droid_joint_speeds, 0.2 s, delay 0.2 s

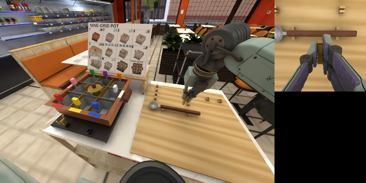R joints 80 110 -55 120 -64 98 43, 601 -71 1052, 23 2 -97, 12 -99 1, 7. Torso joints 606. Base. Camera 235 31 1344, 71 27 -65, 36 -93 0

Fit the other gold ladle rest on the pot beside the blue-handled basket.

[-0.26, 0.17, 0.36, 0.25, 0.35, 0.05, 0.69, 1.00, -0.002, 0.000, 0.000, 0.00]
